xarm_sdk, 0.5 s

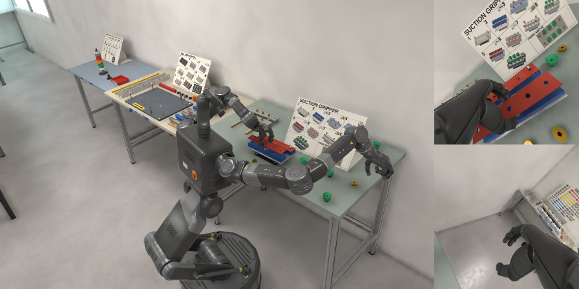R 523 -608 1072, 0 0 -100, 60 -80 0, 46, tips 15 16 124, 23 77 125, 6 78 126, -10 40 66, -22 39 60. L 416 14 961, 0 -1 -100, -99 -15 0, 41, tips 16 -18 125, 24 -74 126, 7 -73 126, -10 -41 60, -22 -40 55. Base. Camera -577 -1288 2066, 39 74 -55, 85 -52 -11
right.set_servo_cartesian([523.3, -608.0, 1072.0, -179.9, 0.2, 36.6])
right.set_gripper_position(406)
right.move_thumb(15.0, 16.2, 123.8)
right.move_index(23.5, 76.6, 125.1)
right.move_middle(6.3, 77.5, 125.8)
right.move_ring(-9.7, 40.3, 65.6)
right.move_little(-21.6, 39.3, 59.7)
left.set_servo_cartesian([416.0, 14.0, 961.0, 179.7, -0.3, -81.5])
left.set_gripper_position(362)
left.move_thumb(15.5, -17.7, 125.0)
left.move_index(24.0, -73.9, 125.6)
left.move_middle(6.5, -73.2, 125.6)
left.move_ring(-10.3, -41.3, 60.4)
left.move_little(-21.6, -40.2, 54.7)
base.move(0.0, 0.0, 0.0)

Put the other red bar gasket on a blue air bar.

right.set_servo_cartesian([523.3, -608.3, 1071.9, -179.9, 0.2, 36.6])
right.set_gripper_position(409)
right.move_thumb(14.8, 16.1, 123.8)
right.move_ring(-9.7, 40.2, 65.0)
right.move_little(-21.4, 39.3, 59.7)
left.set_servo_cartesian([415.3, 13.3, 950.9, 179.7, -0.3, -81.5])
left.set_gripper_position(230)
left.move_thumb(15.8, -22.6, 124.5)
left.move_index(23.9, -72.1, 125.4)
left.move_middle(6.4, -70.9, 125.3)
left.move_ring(-10.0, -41.0, 60.7)
left.move_little(-21.2, -40.2, 54.5)
